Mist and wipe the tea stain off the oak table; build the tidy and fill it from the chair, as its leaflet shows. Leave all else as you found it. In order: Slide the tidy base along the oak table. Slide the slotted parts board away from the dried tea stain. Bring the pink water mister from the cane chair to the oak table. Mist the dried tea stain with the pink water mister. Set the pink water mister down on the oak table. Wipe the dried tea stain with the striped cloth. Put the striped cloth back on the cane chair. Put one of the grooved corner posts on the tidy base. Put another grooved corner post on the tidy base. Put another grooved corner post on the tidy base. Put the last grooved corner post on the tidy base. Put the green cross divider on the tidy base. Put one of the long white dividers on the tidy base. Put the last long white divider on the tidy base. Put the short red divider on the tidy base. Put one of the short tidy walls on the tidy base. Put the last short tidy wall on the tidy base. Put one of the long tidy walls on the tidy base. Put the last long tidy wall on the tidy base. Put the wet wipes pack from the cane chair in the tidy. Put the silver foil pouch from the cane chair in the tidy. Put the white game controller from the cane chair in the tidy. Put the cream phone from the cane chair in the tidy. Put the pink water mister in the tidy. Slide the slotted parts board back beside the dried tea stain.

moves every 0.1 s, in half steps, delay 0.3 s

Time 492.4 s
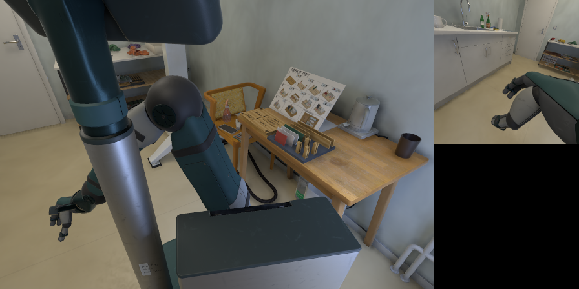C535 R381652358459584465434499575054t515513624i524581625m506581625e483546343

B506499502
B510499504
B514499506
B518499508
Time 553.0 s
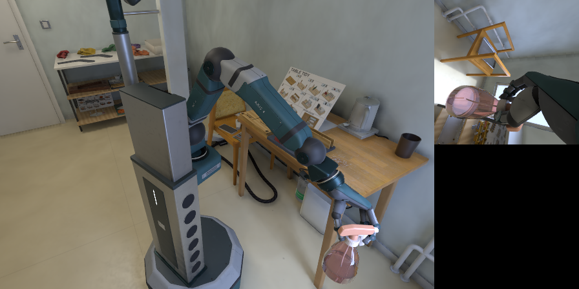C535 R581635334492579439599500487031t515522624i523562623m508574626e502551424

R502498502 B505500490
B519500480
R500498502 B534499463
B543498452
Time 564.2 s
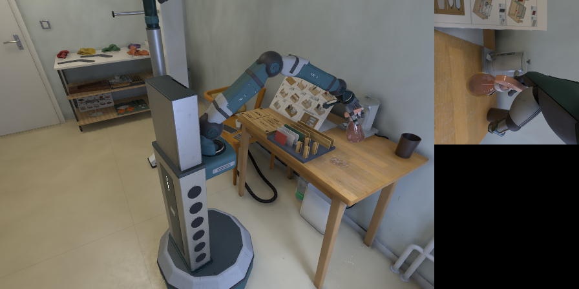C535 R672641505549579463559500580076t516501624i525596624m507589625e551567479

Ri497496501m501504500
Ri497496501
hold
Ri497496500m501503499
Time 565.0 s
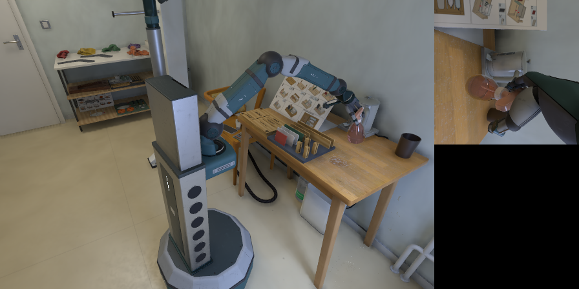C535 R672641505549579463560500580078t516501624i523592626m506596626e552567479

Ri499502500
Rm501497500
Ri500503500m501497500
Rm501496500
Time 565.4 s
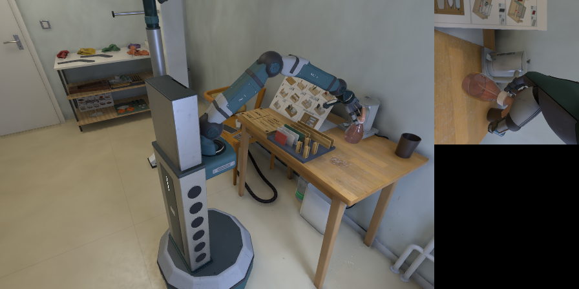C535 R672641505549579463560500580077t516501624i522590625m506598625e552567479

Ri500503500
Rm501496500
Ri500503499m501496500
Ri500503499m501496500
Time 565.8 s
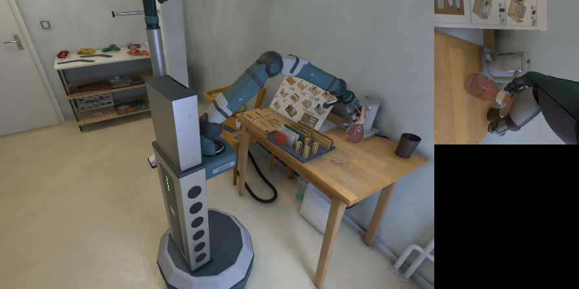C535 R672641505549579463560500580078t516501624i523591626m507597625e552567479

hold
Ri499504499
hold
hold
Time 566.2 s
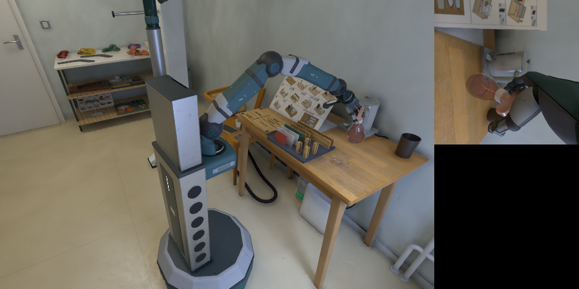C535 R672641505549579463560500580077t516501624i524591625m507595625e552567479

Ri498502500
Ri498501500
hold
Ri498500500m501499500
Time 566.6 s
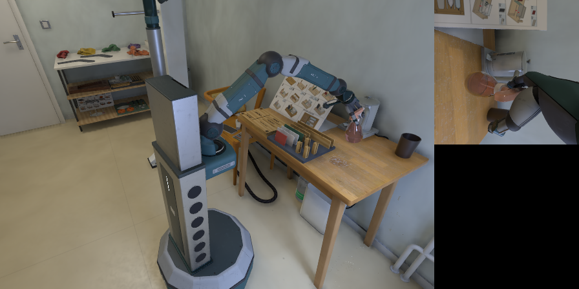C535 R672641505549579463560500580077t516501624i525594625m507593625e552567479

hold
hold
Rm501500500
Ri498500500
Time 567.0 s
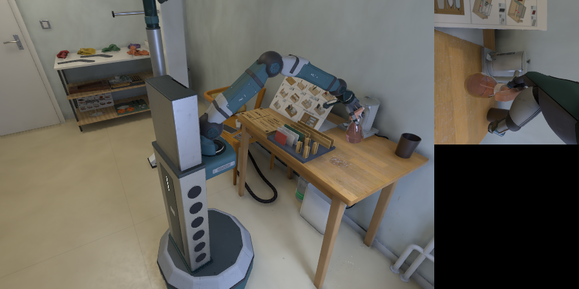C535 R672641505549579463560500580077t516501624i524593625m507593625e552567479

hold
Rm500501500
hold
hold
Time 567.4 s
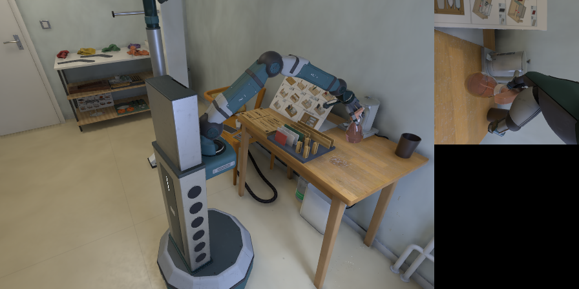C535 R672641505549579463560500580077t516501624i524593625m507594625e552567479

hold
Rm501499500
hold
Ri498501501
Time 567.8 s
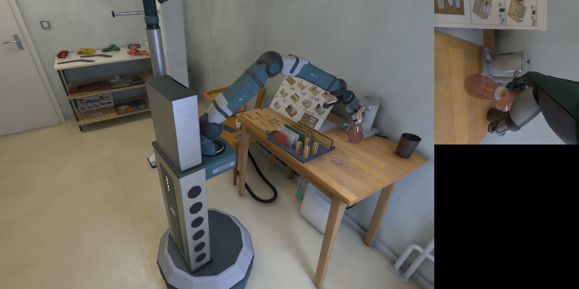C535 R672641505549579463560500580077t516501624i524592625m506595625e552567479

hold
hold
hold
Ri499500499
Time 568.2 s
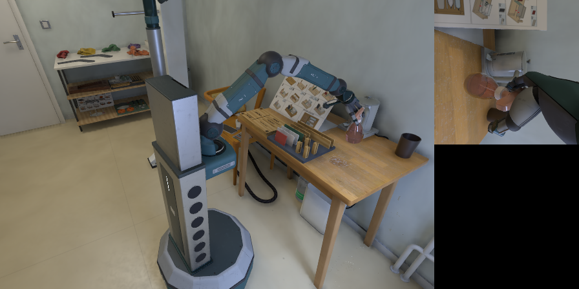C535 R672641505549579463560500580078t516501624i524593626m506595625e552567479

hold
hold
Ri499501499
hold
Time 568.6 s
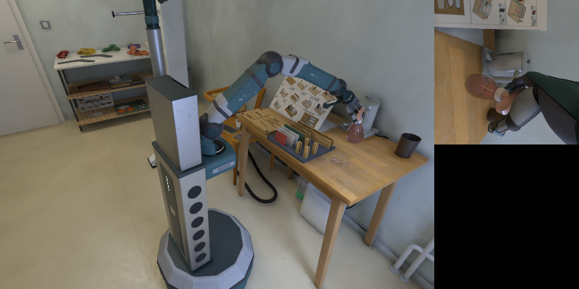C535 R672641505549579463560500580077t516501624i523592626m506595625e552567479

hold
hold
Ri499502500
hold
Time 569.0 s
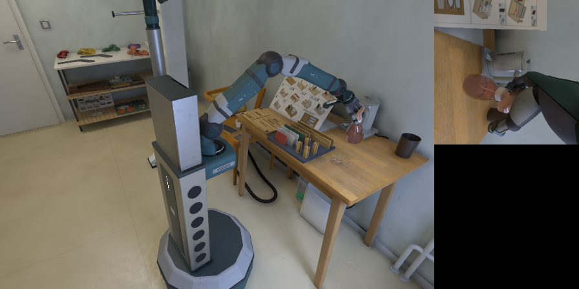C535 R672641505549579463560500580077t516501624i524592625m506595625e552567479

Rm502498500
hold
hold
hold
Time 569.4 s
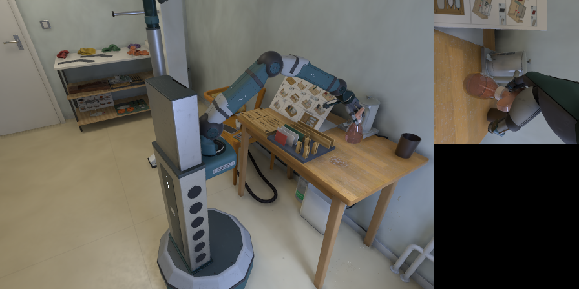C535 R672641505549579463560500580078t516501624i524593625m506595625e552567479

hold
hold
Rm501499499
Ri498501500
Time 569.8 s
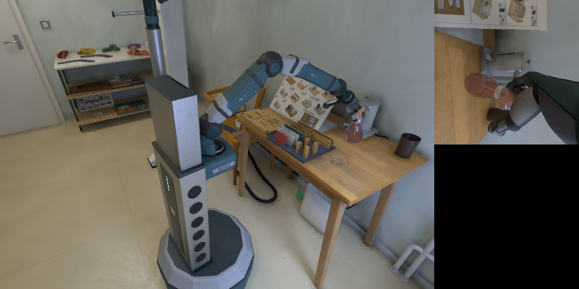C535 R672641505549579463560500580077t516501624i524593625m507595625e552567479

hold
Rm500499500
Ri498500500
hold
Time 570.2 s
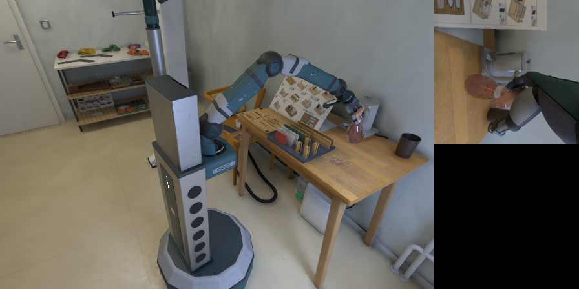C535 R672641505549579463560500580077t516501624i524593625m507595625e552567479

hold
Rm501499501
hold
Ri499501500
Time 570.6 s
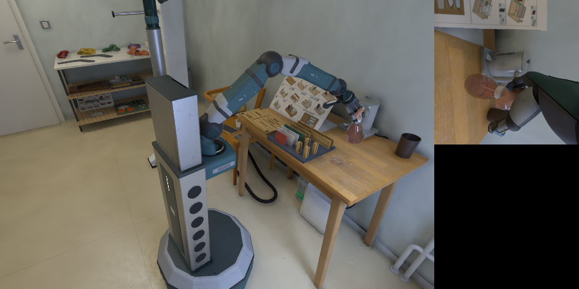C535 R672641505549579463560500580077t516501624i524592625m506594625e552567479

hold
hold
hold
Rm501500500
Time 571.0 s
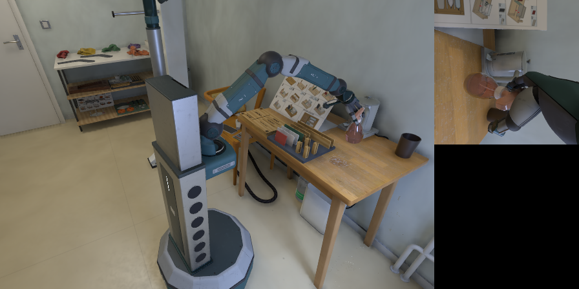C535 R672641505549579463560500580077t516501624i524592626m506594626e552567479

hold
hold
Rm501499499
hold
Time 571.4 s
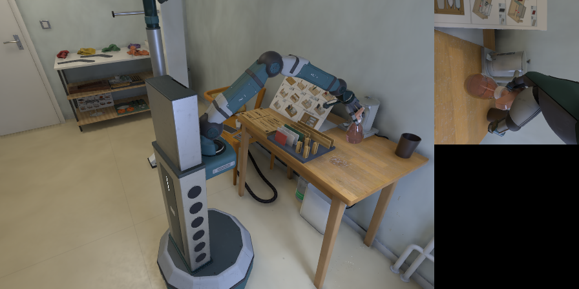C535 R672641505549579463560500580077t516501624i524592626m506595626e552567479

Ri499501499
hold
hold
hold
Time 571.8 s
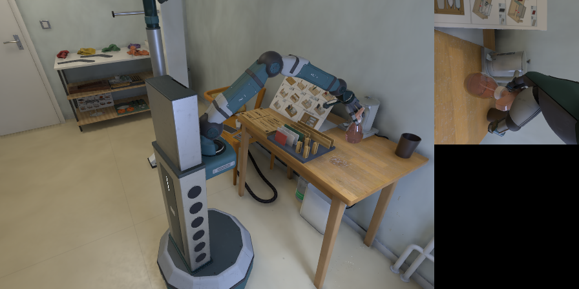C535 R672641505549579463560500580077t516501624i524592626m506594625e552567479

Ri499501500
Rm502500500
hold
hold
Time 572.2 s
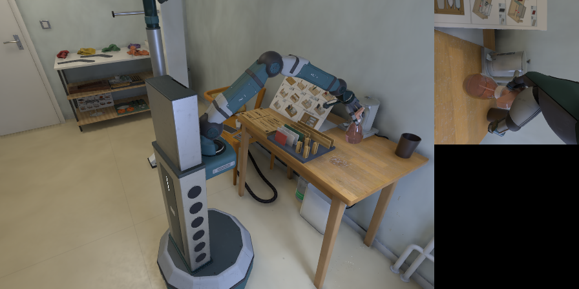C535 R672641505549579463560500580077t516501624i524592625m506594625e552567479

hold
hold
hold
Rm500499500
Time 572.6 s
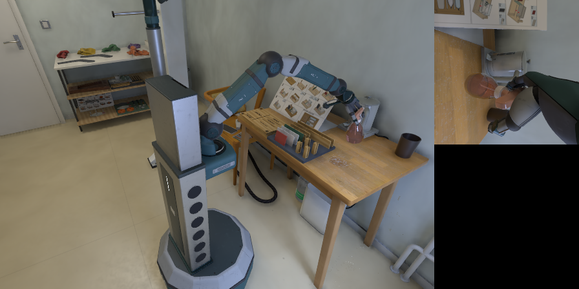C535 R672641505549579463560500580078t516501624i524593625m507595625e552567479

Ri498500501m500499501
hold
hold
hold
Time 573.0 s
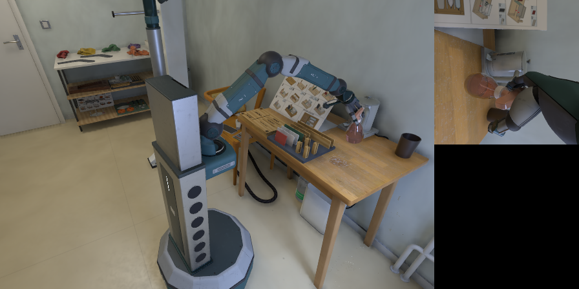C535 R672641505549579463560500580078t516501624i524593625m507595625e552567479

hold
hold
Ri499501499m501499499
hold
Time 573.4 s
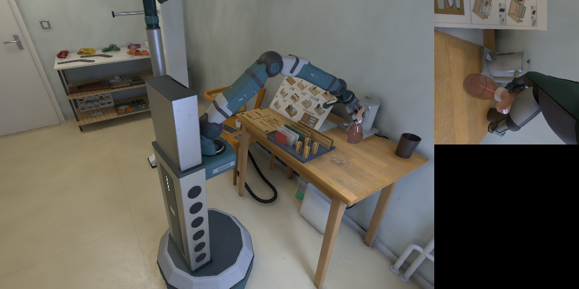C535 R672641505549579463560500580077t516501624i524592626m506595626e552567479

hold
hold
Ri498502499
hold
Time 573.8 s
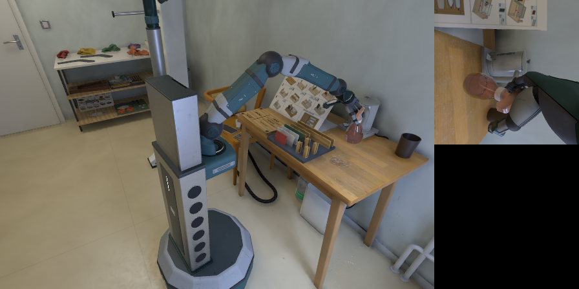C535 R672641505549579463560500580077t516501624i524592626m506595625e552567479

hold
hold
Ri499501500
hold
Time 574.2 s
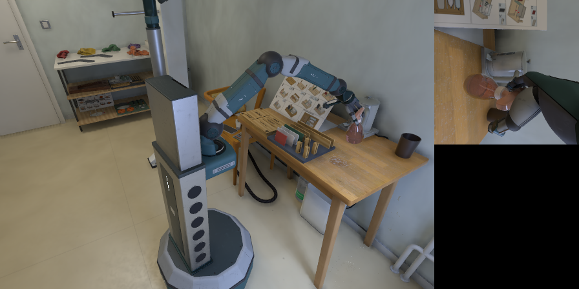C535 R672641505549579463560500580077t516501624i524592625m506595625e552567479

hold
hold
Ri499501500m501498500
Ri499501500
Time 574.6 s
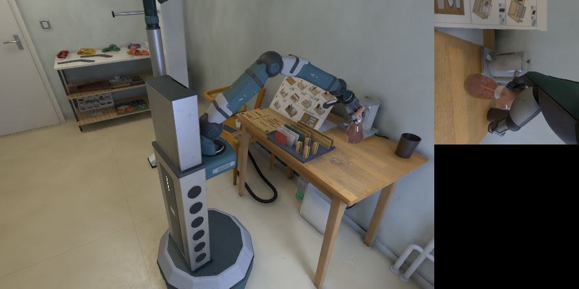C535 R672641505549579463560500580078t516501624i524592625m506595625e552567479

Ri499501501
hold
hold
hold
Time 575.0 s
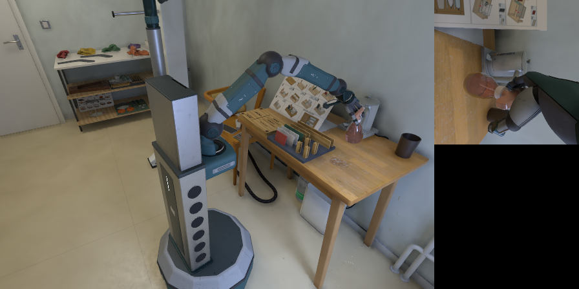C535 R672641505549579463560500580077t516501624i524592625m506595625e552567479

hold
hold
Ri498501499m501500500
hold
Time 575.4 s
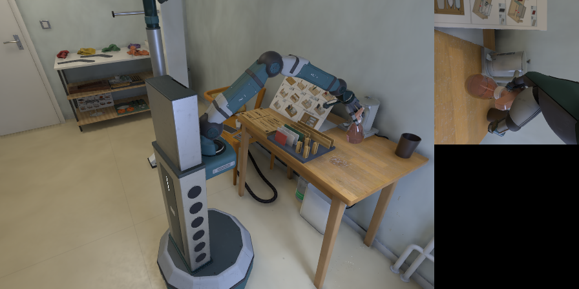C535 R672641505549579463560500580077t516501624i524593626m506594625e552567479

Ri498501499
hold
Rm501499501
hold
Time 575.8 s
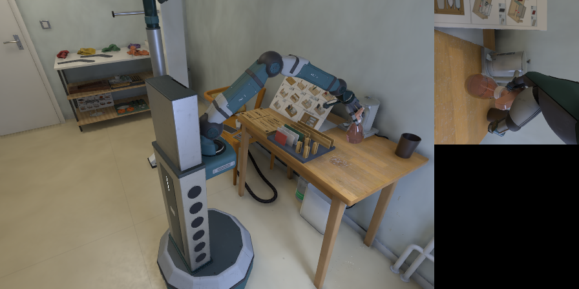C535 R672641505549579463560500580077t516501624i524592625m506594625e552567479

hold
hold
Rm501499499
hold
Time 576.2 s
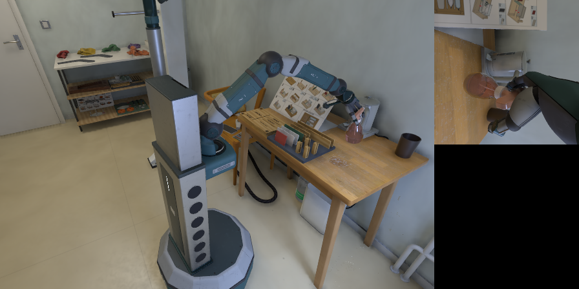C535 R672641505549579463560500580077t516501624i524592625m506595626e552567479

hold
hold
hold
hold
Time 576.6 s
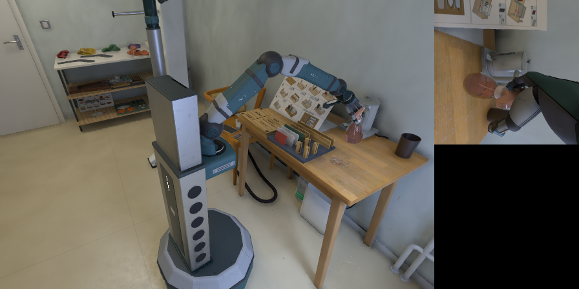C535 R672641505549579463560500580077t516501624i524592625m506595625e552567479

hold
Ri499501500
hold
hold
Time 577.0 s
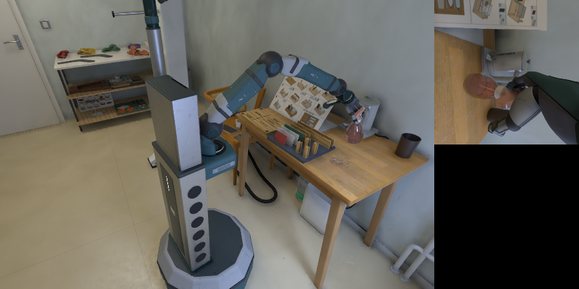C535 R672641505549579463560500580077t516501624i524592625m506595625e552567479

Rm500499500
hold
hold
Rm501499500
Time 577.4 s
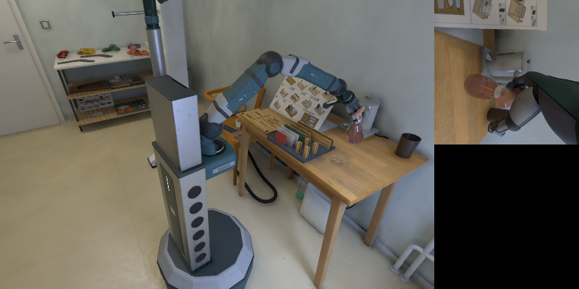C535 R672641505549579463560500580077t516501624i524593625m506595625e552567479

Ri498500500
hold
hold
hold
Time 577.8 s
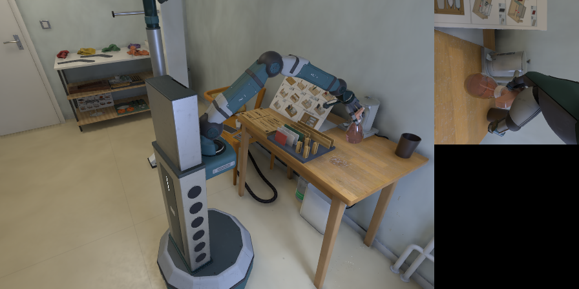C535 R672641505549579463560500580077t516501624i524593625m506595625e552567479

hold
hold
Rm501500500
hold
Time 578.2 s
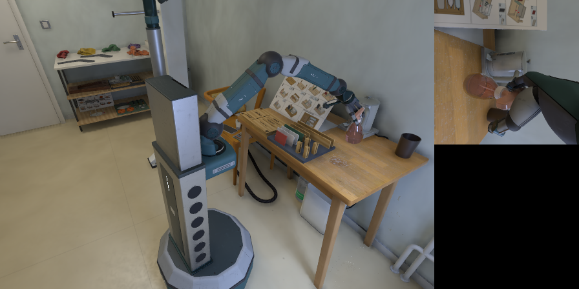C535 R672641505549579463560500580077t516501624i524592625m506594625e552567479

hold
Ri499501500
hold
hold
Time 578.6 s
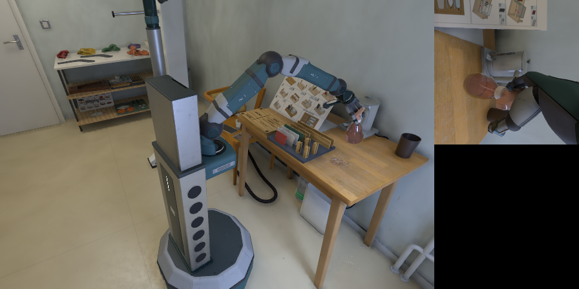C535 R672641505549579463560500580077t516501624i524592625m506595625e552567479

hold
hold
hold
hold
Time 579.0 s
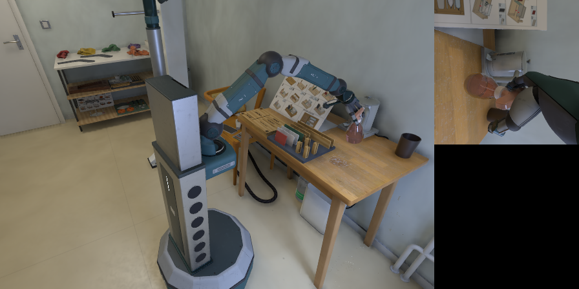C535 R672641505549579463560500580077t516501624i524592625m506595625e552567479

hold
hold
Rm502499500
R500498494
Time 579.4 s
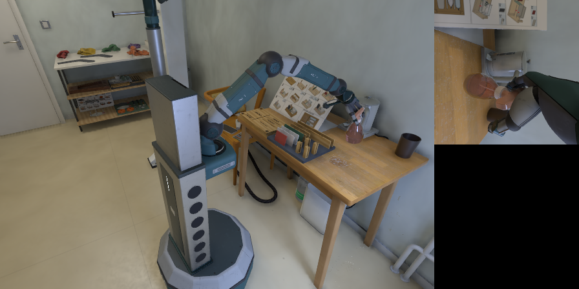C535 R672641505549579463560500580077t516501624i524592626m506595625e552567479

R502500478500504500500
R504500464500506500500m501499500
R506500460500506500500
R506500460500506500500
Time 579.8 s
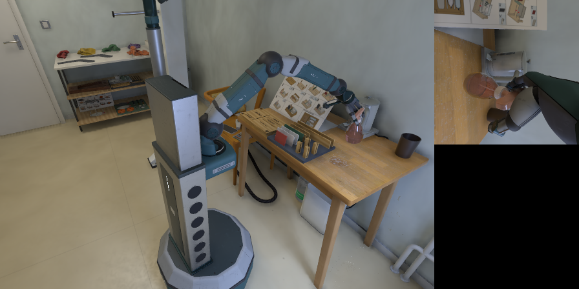C535 R672641505549579463560500580077t516501624i524592626m507595625e552567479

R504500460502508500500
R504500460502508500500
R506498460500506498500
R506500460500506498500
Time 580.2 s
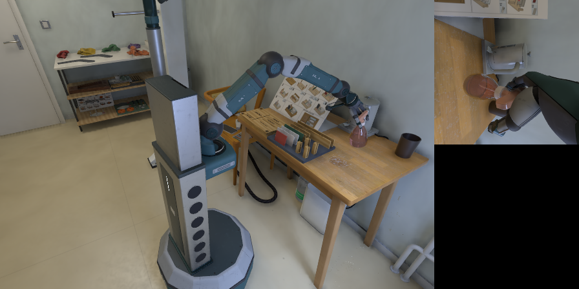C535 R674641497547579461563501578077t516501624i524592626m507595625e552566477

R506500460500506500500m500499500
R506500458500506500500
R506500460500506500500
R504500460500506500500
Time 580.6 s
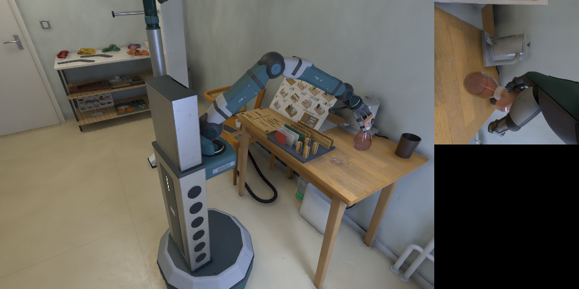C535 R675642489546579459567500574077t516501624i524592626m507595625e552566474

R504498460500506500500
R504504466500506498500
R504510476
R504514490500502500500
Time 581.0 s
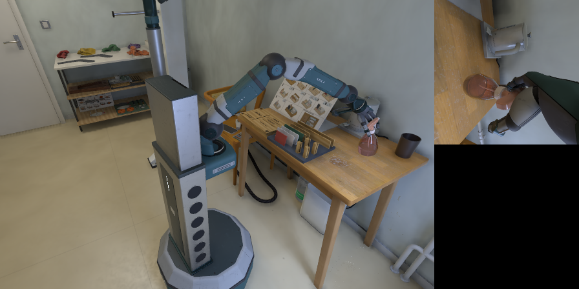C535 R676642480544579457570501571077t516501624i524592626m506595625e553566471

R508512500
R512510508
R516508510
R518506512
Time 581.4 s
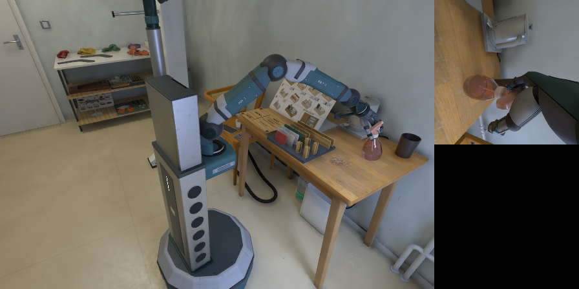C535 R677644475543579455572500569077t516501624i524592626m506595625e554567469

R518508512500498500500
R518508512i499502499
R520508510m502498500
R520508510i500503499
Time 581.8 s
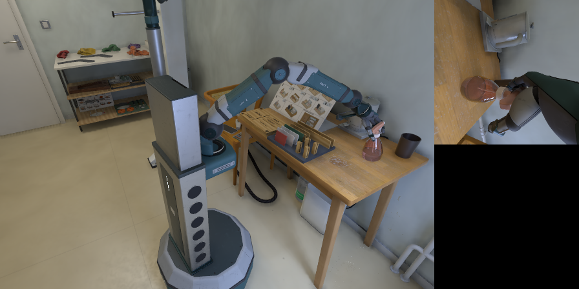C535 R680645476543579456572500570077t516501624i523592626m506595625e557570470

R518508510500498500500
R516506510i500504500
R514506510i499505500m502497500
R514506508
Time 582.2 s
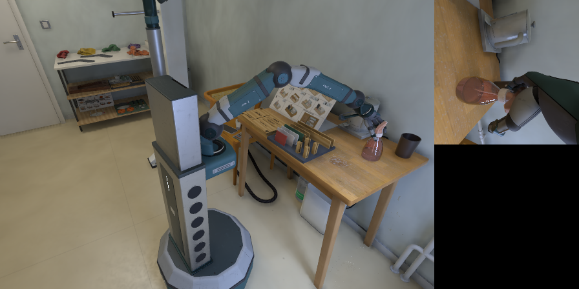C535 R684647479543579456571500570077t516501624i524590625m506595625e560575471

R514506508i499506499
R510506508500498498500
Ri499507499
R502500502i499508499
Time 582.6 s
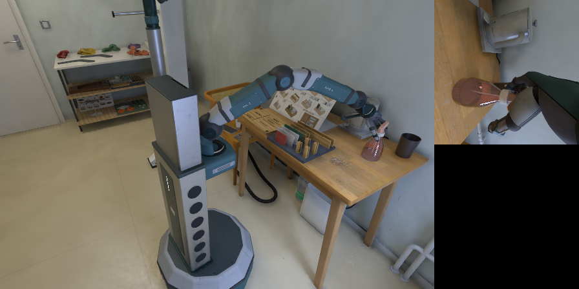C535 R687648480543579457571501571076t516501624i524590626m507595625e563579472

Ri499508499m501496501
Ri499509499
hold
Rt498494501i496497500m500509500
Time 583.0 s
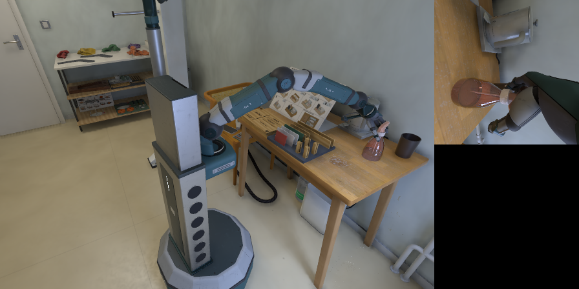C535 R688649481544579457570500571077t516501624i524590626m507596625e563579472

Rt498494500i494495499m501514498
Rm501514498
Ri496496499m502514497
Ri499499500m501514496
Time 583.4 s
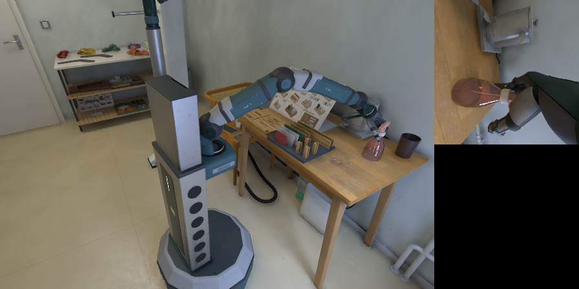C535 R688649481544579457570500571079t515500625i523590626m506598625e563579472

Ri502502500
Ri506505500m500507498
Ri506506500m500504499
Ri504504501m499503500
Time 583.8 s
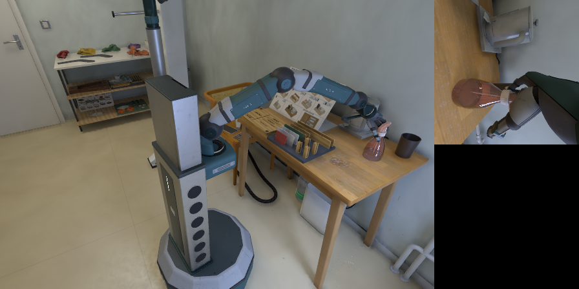C535 R688649481544579457570500571092t514495624i518585625m508619621e563579472

Ri500500501m498503500
Ri498497500m497503500
Rm497503500
hold
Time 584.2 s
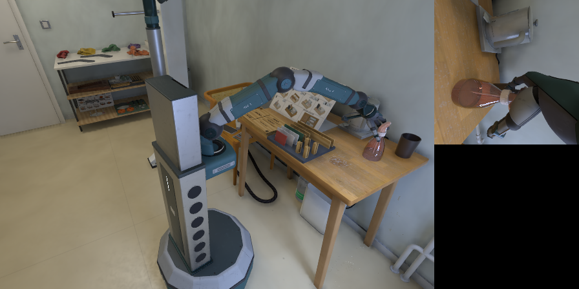C535 R688649481544579457570500571096t514495624i524591625m508625620e563579472

Ri499500500
hold
hold
hold
R494498508
